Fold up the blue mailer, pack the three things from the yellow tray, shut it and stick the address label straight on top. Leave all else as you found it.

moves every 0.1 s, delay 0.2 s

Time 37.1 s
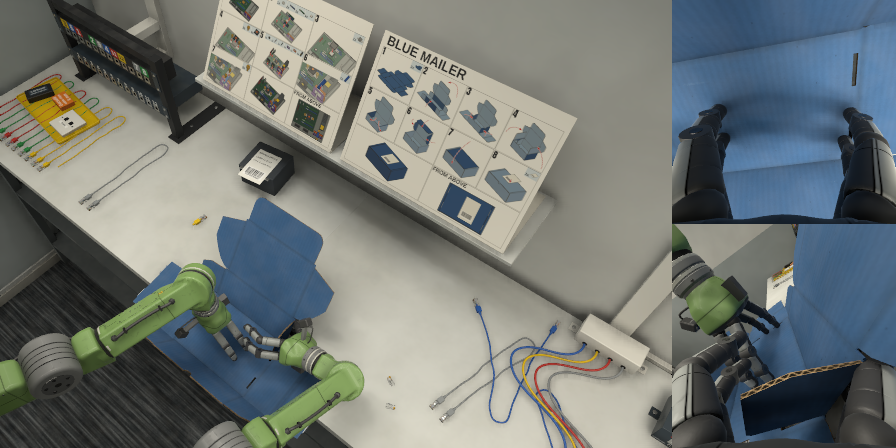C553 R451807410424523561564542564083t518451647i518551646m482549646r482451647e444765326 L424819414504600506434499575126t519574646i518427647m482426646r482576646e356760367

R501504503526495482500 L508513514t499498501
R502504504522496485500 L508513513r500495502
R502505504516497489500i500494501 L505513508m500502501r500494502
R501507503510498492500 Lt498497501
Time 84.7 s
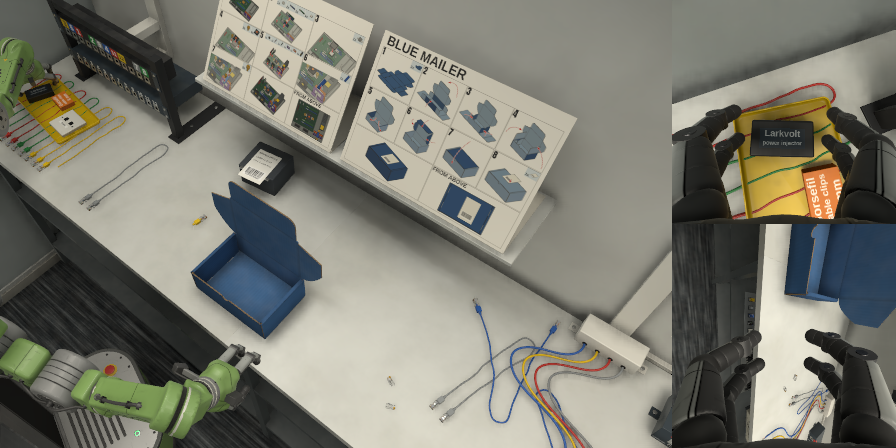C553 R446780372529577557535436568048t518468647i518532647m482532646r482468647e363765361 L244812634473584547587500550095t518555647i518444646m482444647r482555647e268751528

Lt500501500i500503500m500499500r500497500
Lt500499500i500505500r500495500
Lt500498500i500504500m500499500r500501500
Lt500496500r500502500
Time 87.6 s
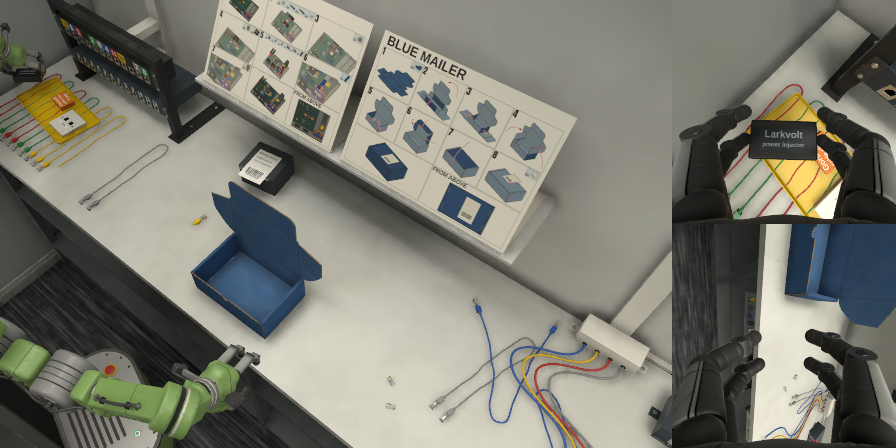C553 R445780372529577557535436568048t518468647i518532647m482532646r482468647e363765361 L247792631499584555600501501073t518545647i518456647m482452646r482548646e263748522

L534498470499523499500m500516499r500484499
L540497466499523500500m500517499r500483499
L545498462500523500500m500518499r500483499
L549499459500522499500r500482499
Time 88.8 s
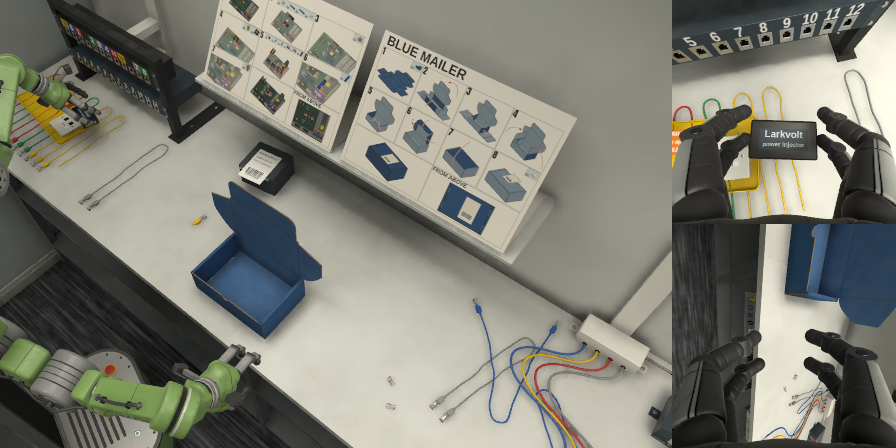C553 R446780372529577557535436569048t518468647i518532647m482532646r482468647e363765361 L307791583543584534561502421073t518545647i518456647m482452647r482548647e276762488

L567500443499519499500m500524497r500477497
L566499443499518499500r500476497
L565499443499518499500m500525497
L563500444499517499500r500475497
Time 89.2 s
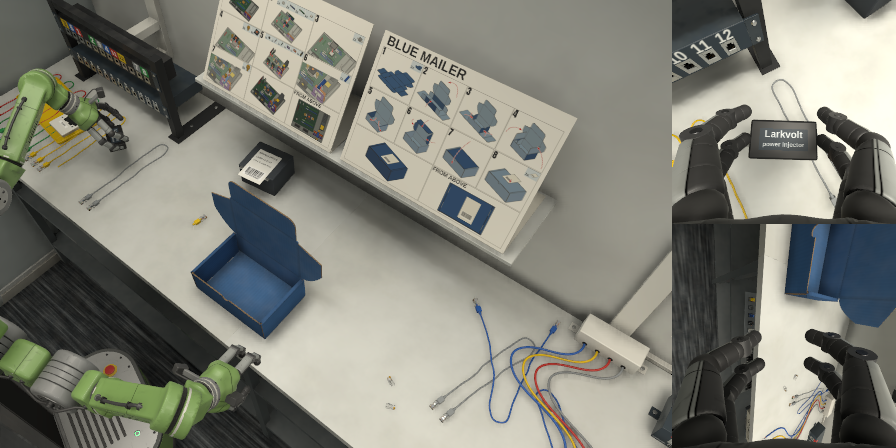C553 R446780372529577557535436568048t518468647i518532647m482532646r482468647e363765361 L339791555551584519534501406073t518545647i518456647m482452646r482548647e281763476

L561500445499517499500m500526497
L558499446499517499500m500527497r500474497
L555499448499517499500r500474496
L552499450499516500500m500528496r500473496
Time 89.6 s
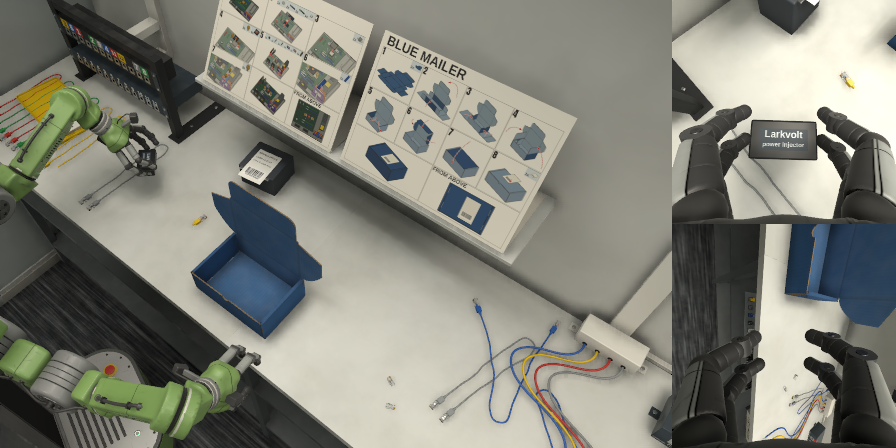C553 R446780372529577557535436568048t518468647i518532647m482532646r482468647e363765361 L363792534553584508513501401073t518545647i518456647m482452646r482548647e285763471

L548499453499516500500
L544499455499516499500m500529496r500472496
L537499454499516499500
L527499450500518499500m500530496r500471496
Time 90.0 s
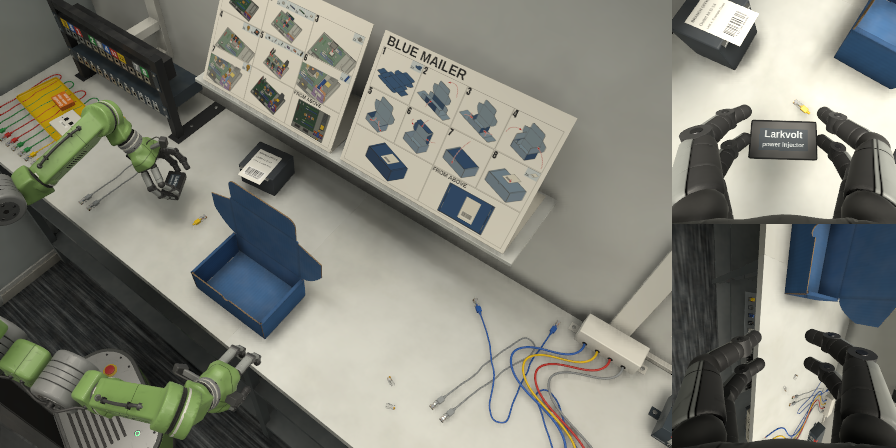C553 R446780372529577557535436568048t518468647i518532647m482532646r482468647e363765361 L385792512553585494488500401073t518545647i518456647m482452646r482547646e293762471

L518498445500521499500m500530495r500471495
L511499439499523500500m500531495r500470495
L511499440499520500500
L515500446499515500500m500532495r500469495
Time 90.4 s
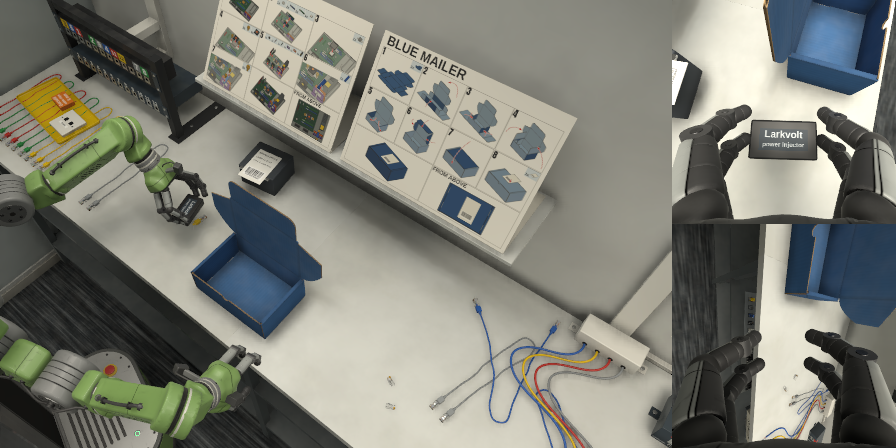C553 R446780371529577557535436568048t518468647i518532647m482532646r482468647e363765361 L399791487549584478458501409073t518545647i518456647m482452646r482547646e300761470

L526499453499510499500
L538499459m500533495r500468495
L547500462m500533494r500468494
L550500462m500534494r500467494
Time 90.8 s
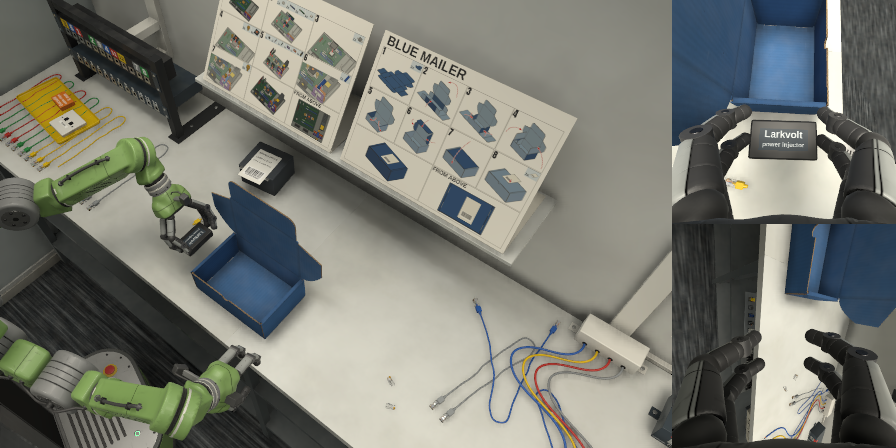C553 R446780371529577557535436568048t518468647i518532647m482532646r482468647e363765361 L406792466544584468441500419073t518545647i518456647m482452646r482547646e307759466

L545499467
L533499475m500535494
L519506486r500466494
L508517496m500536493
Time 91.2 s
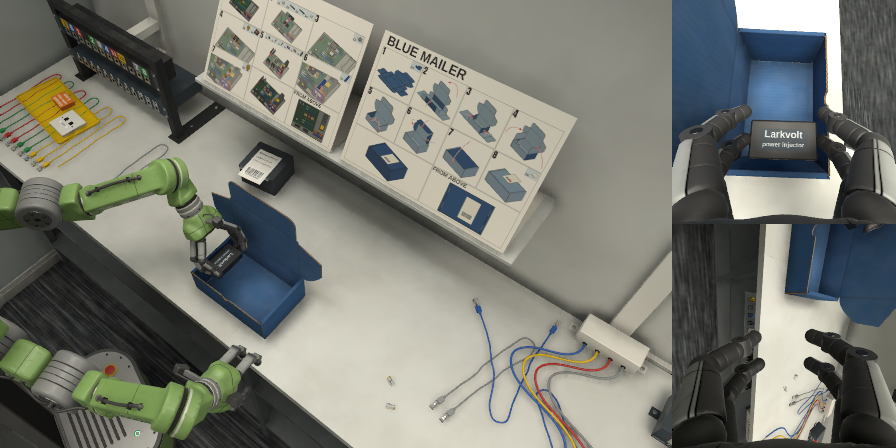C553 R446781371529577557535436568048t518468647i518532647m482532646r482468647e362765361 L428792448543584467440499420073t518545647i518456647m482452646r482547646e324754462

L502528502r500465494
L500536504m500537493r500465493
L499537503r500464493
L499532501m500538493
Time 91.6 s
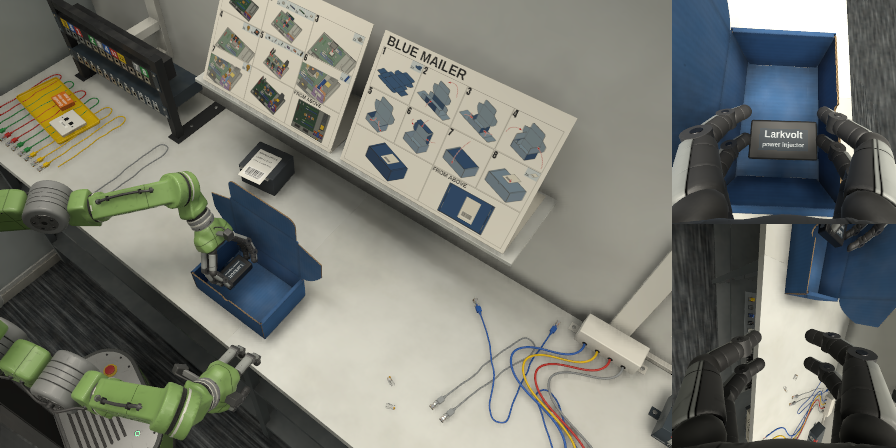C553 R446780371529577557535436568048t518468647i518532647m482532646r482468647e362765361 L432799446544584467441500420073t518545647i518456647m482453646r482547646e328756461

L499523501m500538492r500463493
L498512501m500539492
L498505501t500507500i500493500m500533495r500469496
Lt500512500i500488500m500527498r500475498
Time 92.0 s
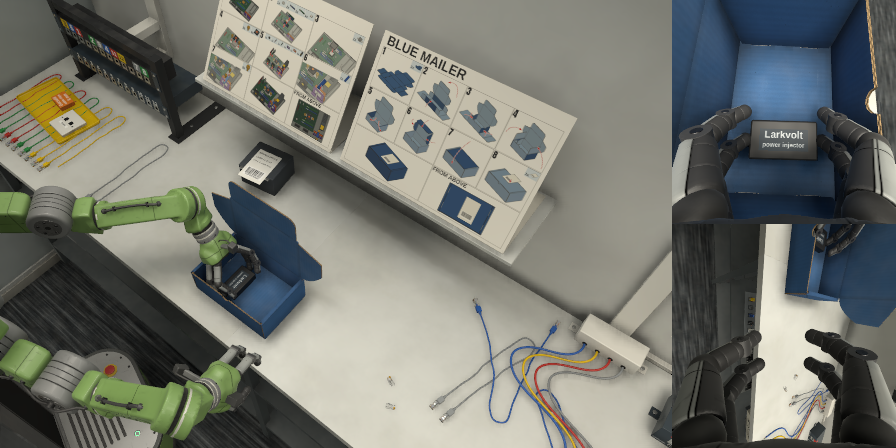C553 R446780371529577557535436568048t518468647i518532647m482532646r482468647e362765361 L433813447544584467441500419073t518545647i518456647m482453646r482547646e328761461

Lt500512500i500488500m500524499r500477499
Lm500522500r500479500
Lm500520501r500480501
Lm500518501r500482501
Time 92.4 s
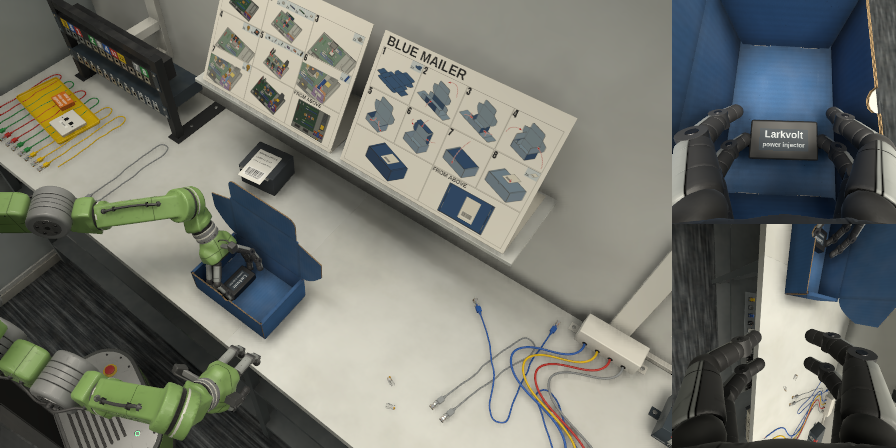C553 R446780371529577557535436568048t518468647i518532647m482532646r482468647e362765361 L433813447544583468441500419095t518556647i518445647m482453647r482548646e328761461

Lm500516501r500483501
Lm500514501r500485501
L498505499500500501500m500512501r500486501
Lm500510500r500488501
Lm500508500r500490501
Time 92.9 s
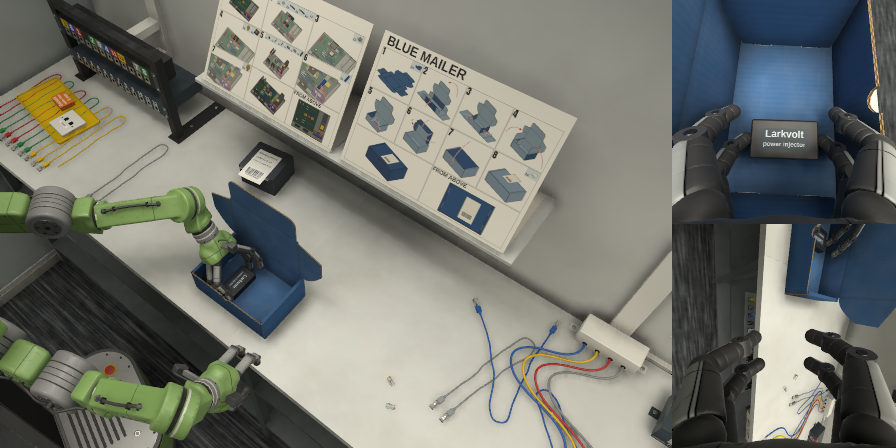C553 R446780371529577557535436568048t518468647i518532647m482532646r482468647e363765361 L433814447544584468441500419098t518557647i518443647m482453648r482549648e328761461

Lm500506500r500492501
Lm500504500r500493500
Lm500503500r500495500
Lm500501500r500497500
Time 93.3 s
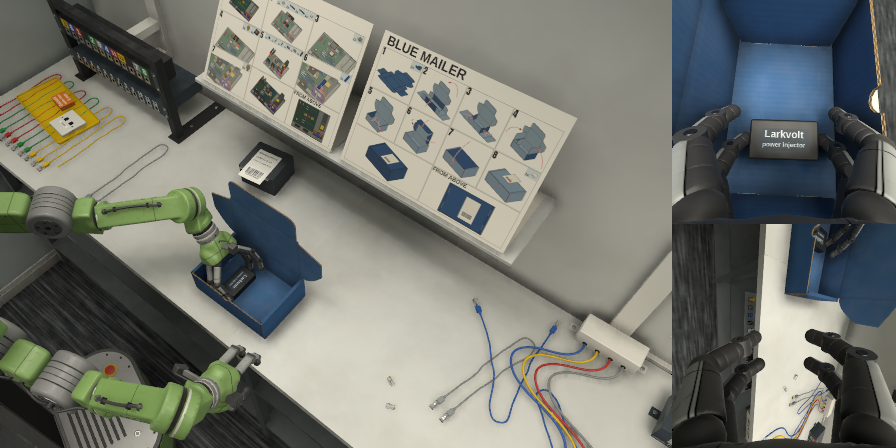C553 R446780371529577557535436568048t518468647i518532647m482532646r482468647e363765361 L433814447544584468441500419098t518557647i518443647m482452648r482549648e328761461

Lm500500499r500499500
Lm500499499r500500499
Lm500498499r500502499
Lm500496499r500503499
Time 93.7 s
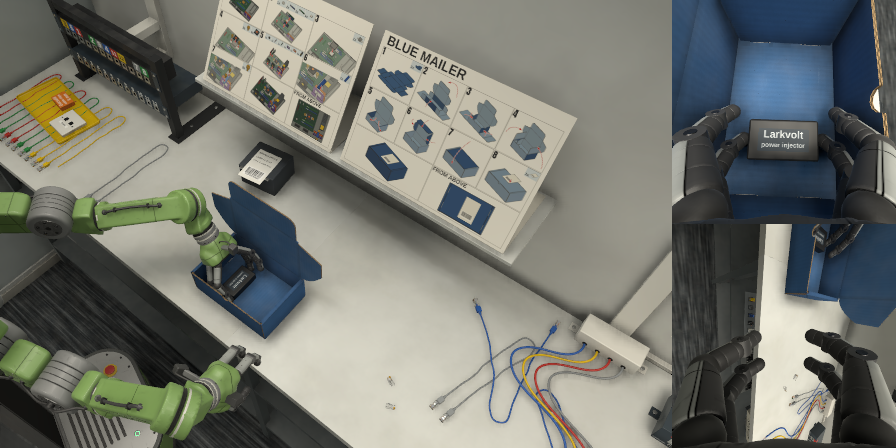C553 R446780371529577557535436568048t518468647i518532647m482532646r482468647e362765361 L433815447544584468441500419098t518557647i518443647m482450648r482549648e328761461

Lm500495500r500505500
Lm500494500r500506500
Lr500506500
hold
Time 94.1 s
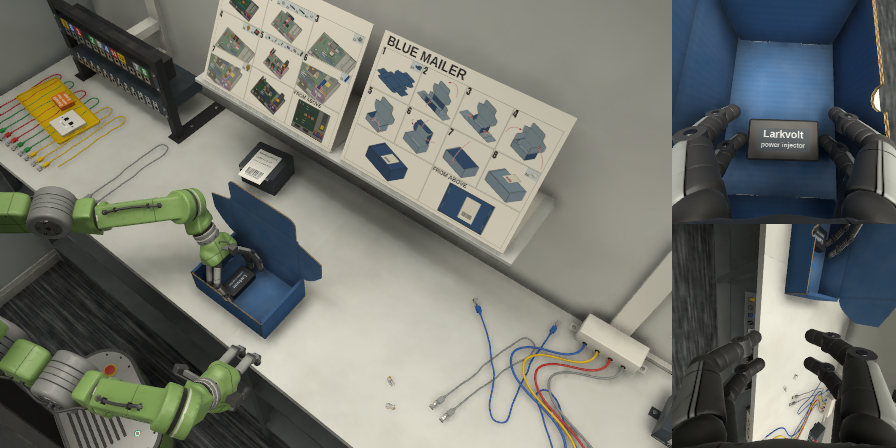C553 R446780371529577557535436568048t518468647i518532647m482532646r482468647e362765361 L432815447544584468441500419098t518557647i518443647m482446647r482553647e328761461

hold
Lr500502499
hold
Lr500502499
Lr500502499
Lr500502499
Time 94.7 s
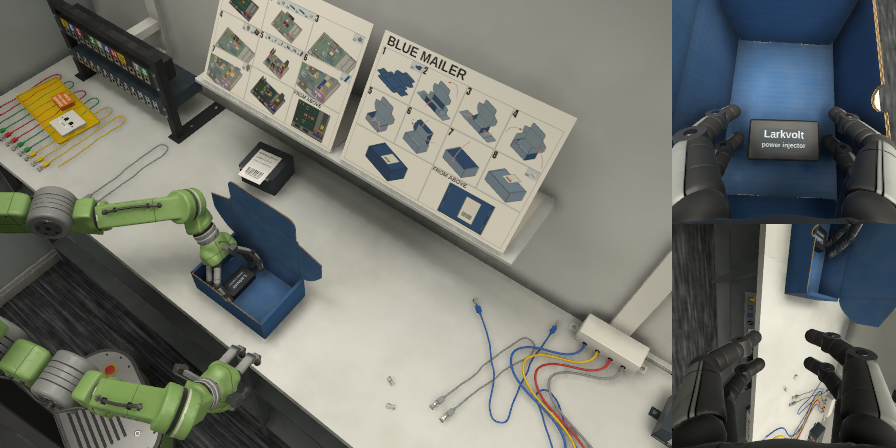C553 R446780371529577557535436568048t518468647i518532647m482532646r482468647e362765361 L433815447544584468441500419098t518557647i518443647m482443647r482557647e328761461

hold
L498499501
L497499502r500502500
hold
hold
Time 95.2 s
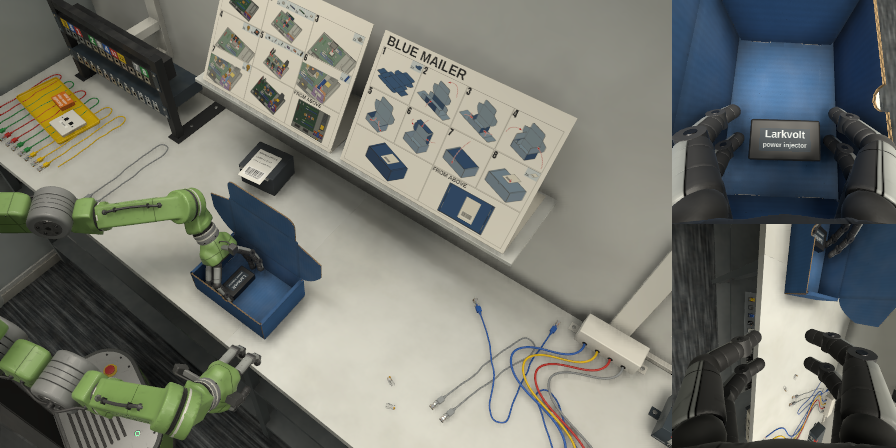C553 R446780371529577557535436568048t518468647i518532647m482532646r482468647e362765361 L432815447544584468441500419098t518558647i518443647m482443647r482558646e328761461

hold
L498483499500499500500
L498465497500498500500
L497449496r500499500
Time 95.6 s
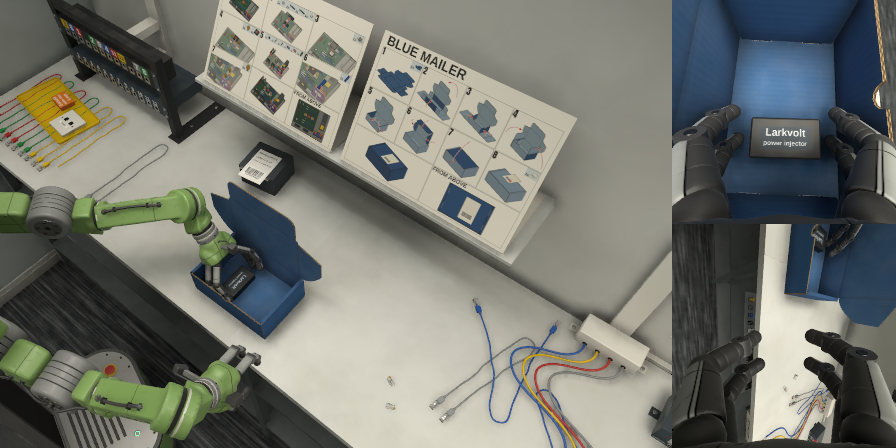C553 R446780371529577557535436568048t518468647i518532647m482532646r482468647e362765361 L432815447543584468441500419098t518558647i518443647m482443647r482558646e327761461

L491444498t500499500i500501500m500501500r500498501
L470461511t500496500i500505500m500505500r500494501
L448486525t500491501i500511501m500511501r500487502
L439498533500499500500t500500499i500499500m500499500r500500499
